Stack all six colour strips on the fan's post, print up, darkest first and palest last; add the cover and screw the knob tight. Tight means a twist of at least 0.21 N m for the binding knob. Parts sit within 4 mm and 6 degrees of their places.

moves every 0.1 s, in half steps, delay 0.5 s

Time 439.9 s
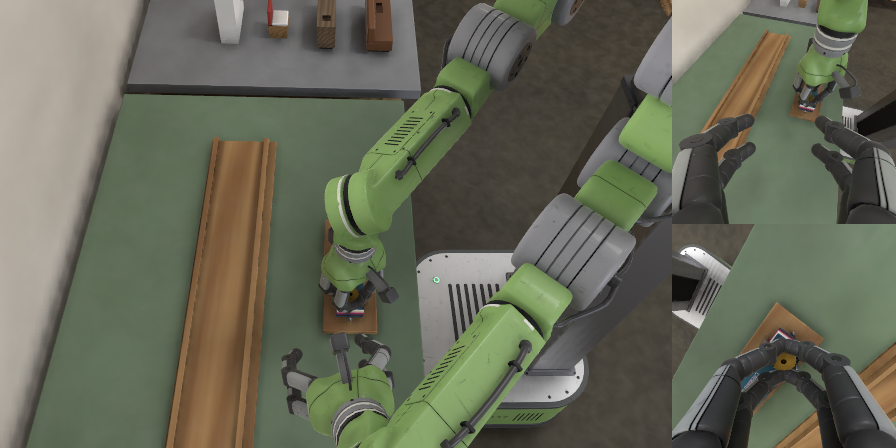C557 R513717358500600500416500446000t520498646i518505645m482503645r482497645e560641418 L504682317482570569597500525067t518542647i518459647m482458647r482542646e568635331

Rt499506497i500490496m500492496r500509495
hold
Rm500492496
Rt499501498i500496497m500497498r500504497
Rt499491500i500506500m500508501r500494500
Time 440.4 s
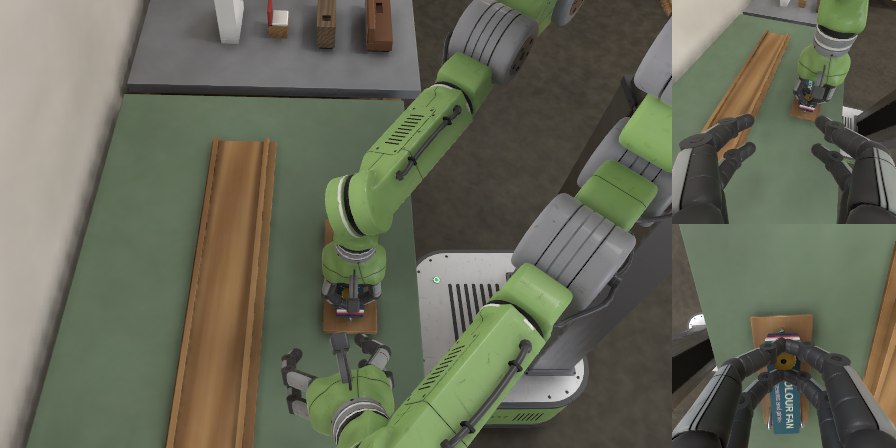C557 R513717358500600501400500501000t520498646i518505645m482503645r482497646e560638417 L504682317482570569597500525067t518542647i518459647m482458647r482542646e568635331

Rt499485501i500512501m500515502r500487501
Rt499485502i500514502m500516502r500485502
Rt499488502i500513502m500514502r500486502
R504498503t499496501i500505501m500505501r500493501
Rt499500500i500501500m500501500r500499500
Ri500499500r500502500
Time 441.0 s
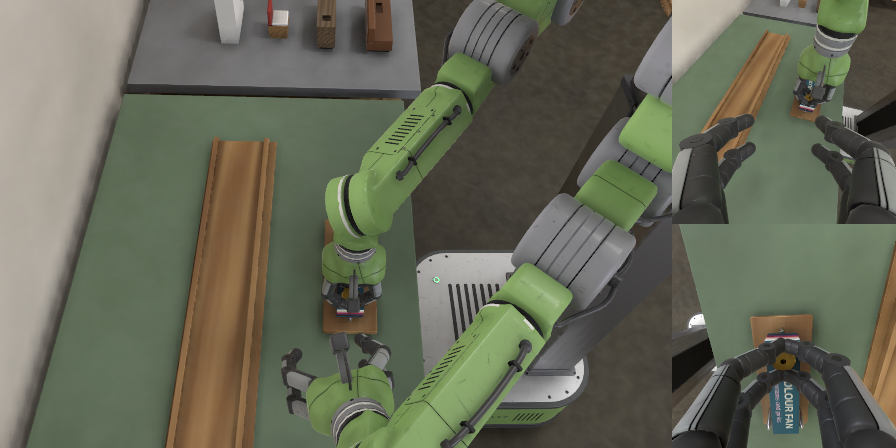C557 R513717358500600500400500501000t520496645i518505645m482503644r482495645e560638417 L504682317482570569597500525067t518542647i518459647m482458647r482542646e568635331

R502494502498490500500m500499500e500506500
R502490502498476500500i500499500m500499500
R502492502500444500500
R504496503500412500500
R504498503500394500500
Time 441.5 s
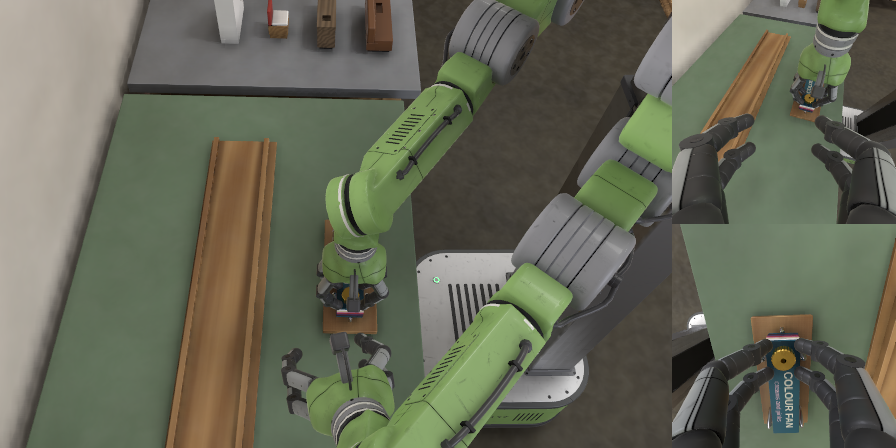C557 R513717358500600500400500501023t518481647i518519647m482519647r482480647e560638417 L504682317482570569597500525067t518542647i518459647m482458647r482542646e568635331

R502498502500392500500
R502498502500390500500
R502498502500390500500
R502498502500390500500
R502500502500392500500
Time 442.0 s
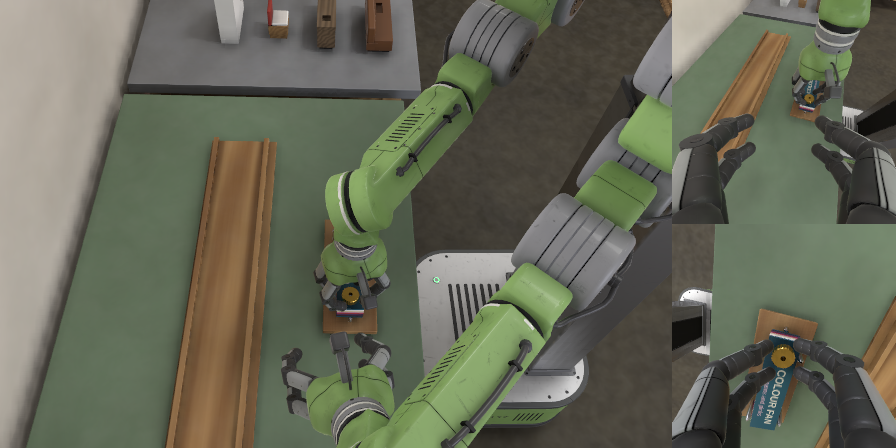C557 R513716358500600500407500465021t518481647i518518647m482518647r482482647e560640418 L504682317482570569597500525067t518542647i518459647m482458647r482542646e568635331

R502498502500392500500
R504498503500392500500
R502498500500392502500
R504500503500390502500
R502498502500390500500
